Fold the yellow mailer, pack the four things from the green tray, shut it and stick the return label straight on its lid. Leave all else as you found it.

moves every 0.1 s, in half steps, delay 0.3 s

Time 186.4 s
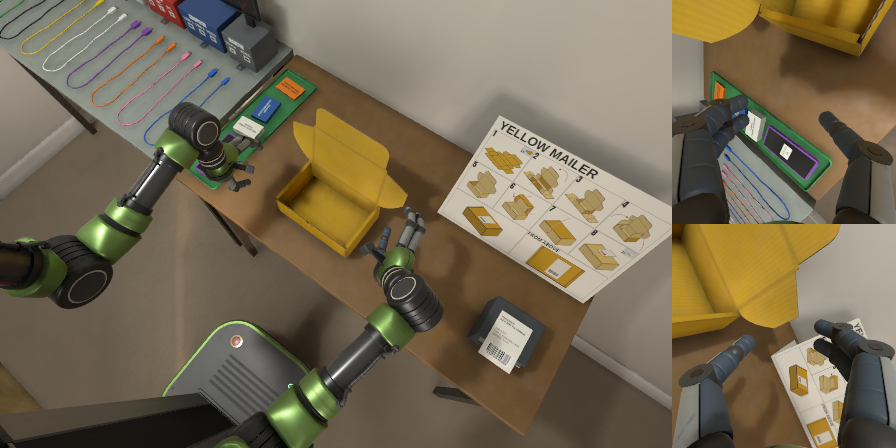C568 R532687329513527595546413519065t500458645i512541647m488541646e468658223 L441703376535582545463556426078t500548646i512453647m488453646e379658293

R495458482530438438500 L440484479508568523500
R495462480530438438500 L438482478507568525500
R498464477530438438500 L436480478505566526500
R501468475530440438500 L431476478504566528500
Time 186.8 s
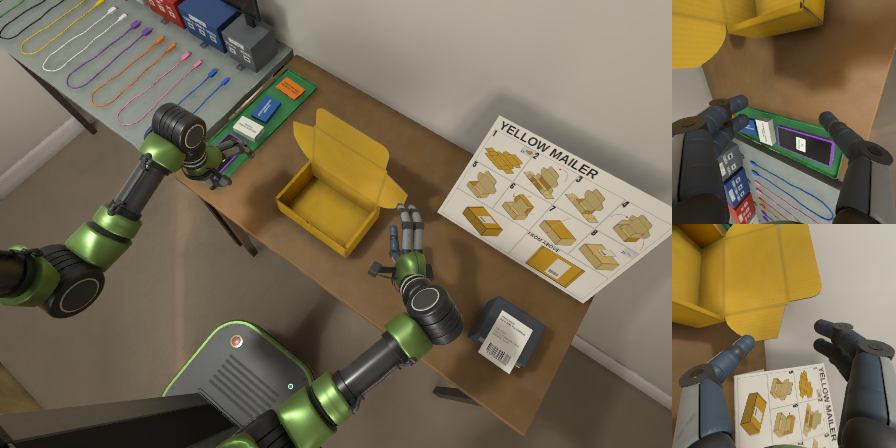C568 R531680327488513598514402515065t500458645i512541647m488541646e470658224 L434702374540584537436555446078t500548646i512453647m488453646e376658290

R501468475531440436500 L429474478502566530500
R503472476531440436500 L427470479501566532500
R504472478533440435500 L425466479501564534500
R508474479533442436500 L422464480498564535500
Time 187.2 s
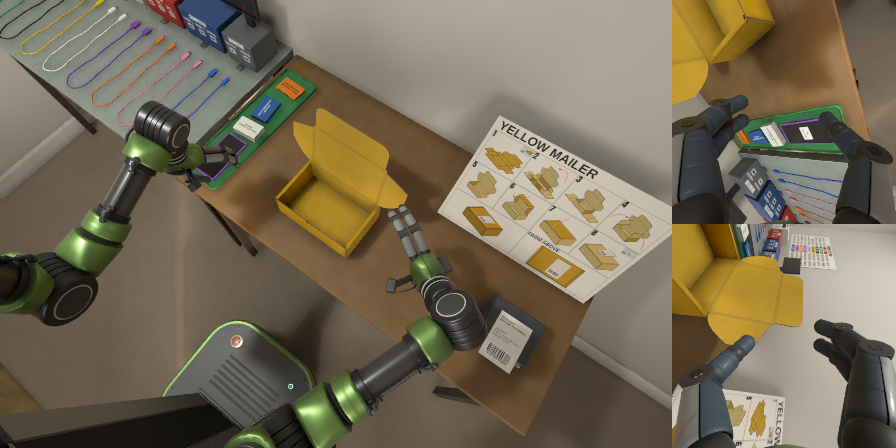C568 R530674324459507591477403497066t500458645i512541647m488541646e476657226 L424699370540588525414546476078t500548646i512453647m488453646e374658287

R512476480535442435500 L420460482498562537500
R515478483535442435500 L418454481497562539500
R518478488535444435500 L418450481495560540500
R519478493537444436500 L416444482494560542500
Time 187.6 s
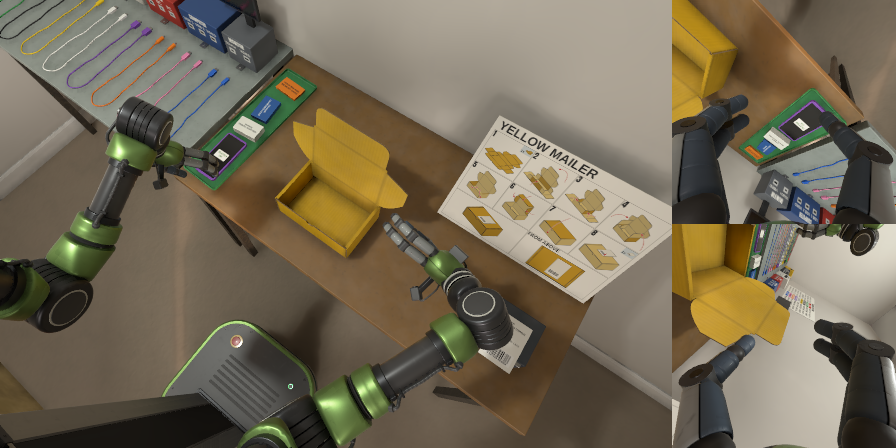C568 R530670320432513573449421466066t500458645i512541647m488541646e485654230 L410694366530595511405528514078t500548646i512453647m488453646e372658283

R518478497536448439500 L419444485492554542500
R513484499527462456500 L439458489495540532500
R506490500515478475500
R502496499 L485490496
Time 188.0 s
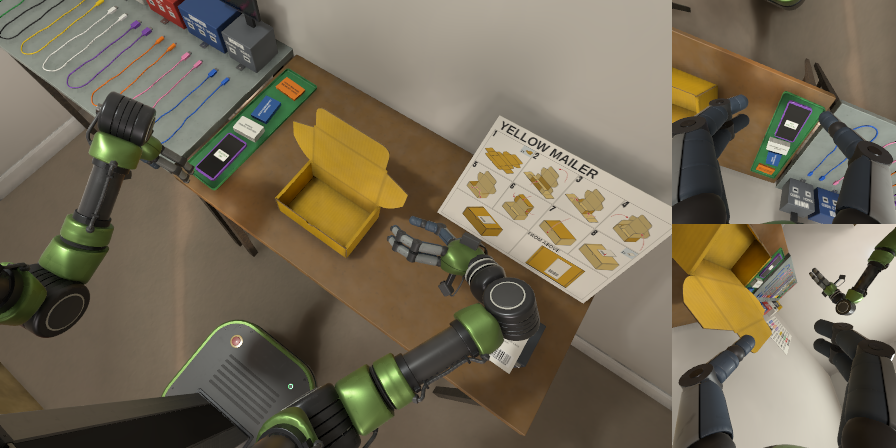C568 R533667318420527553441451436066t500458645i512541647m488541646e493650235 L397686364511599502411509544078t500548646i512453647m488453646e371658281

hold
hold
hold
hold
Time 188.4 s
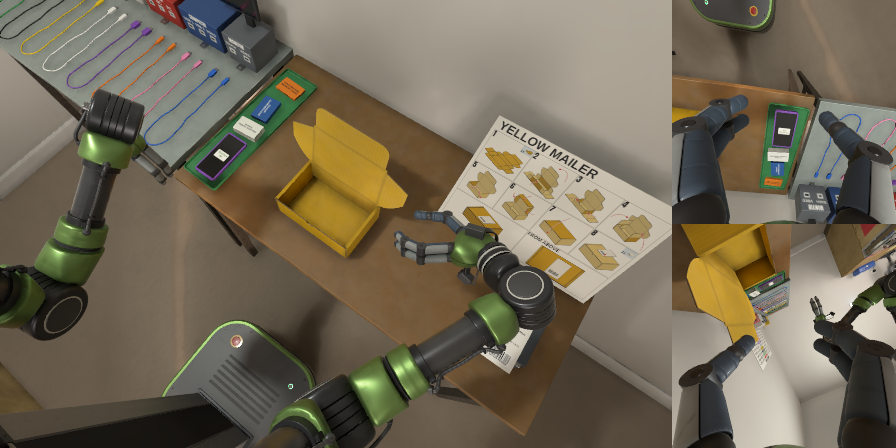C568 R534666318418535545444466424066t500458645i512541647m488541646e496649236 L391682363500600500417500556078t500548646i512453647m488453646e371658281

hold
L497500497
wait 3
L498500499
hold
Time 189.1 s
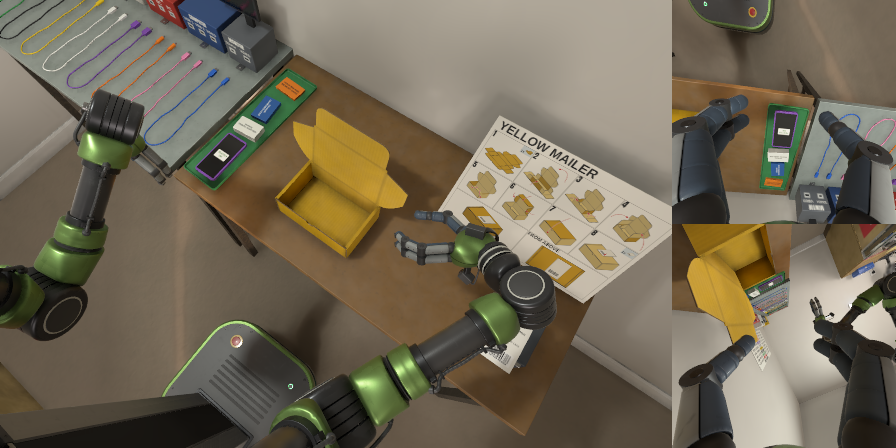C568 R535666318418535545444466424066t500458645i512541647m488541646e496649236 L391682363500600500417500556078t500548646i512453647m488453646e370658281

hold
B503501500
B512503499
B524505498
B535508498
B544511497
B549512497
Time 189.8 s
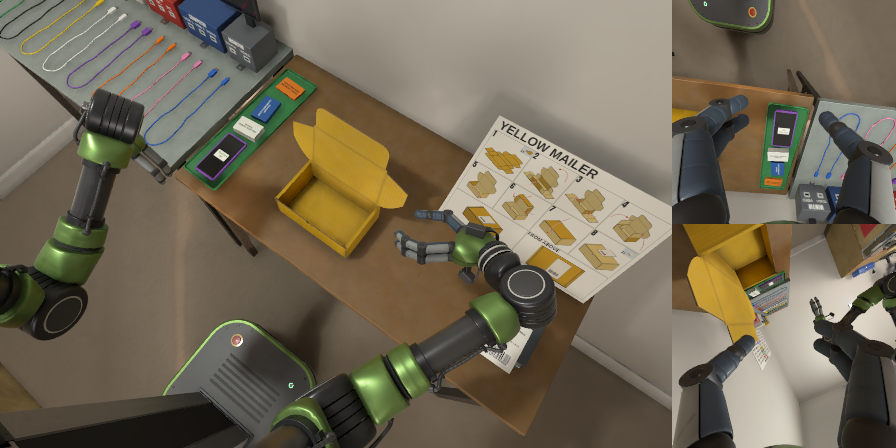C568 R535665319418535545444466424066t500458645i512541647m488541646e498649241 L392681365500600501417500556078t500548646i512453647m488453646e373658285

B551512497
B548511497
B543510497
B533508497
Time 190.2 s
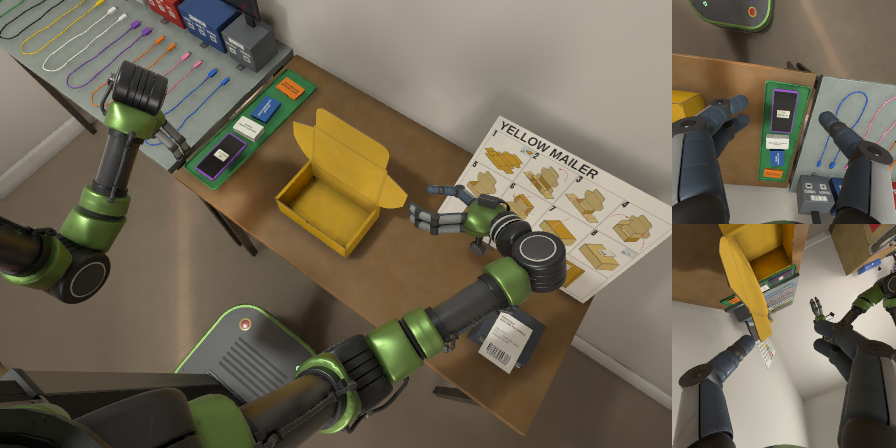C568 R545666338418535546444466425066t500458645i512541647m488541646e506649259 L401682384500600500418500557078t500548646i512453647m488453646e381658305

B522505498
B510502499
hold
hold
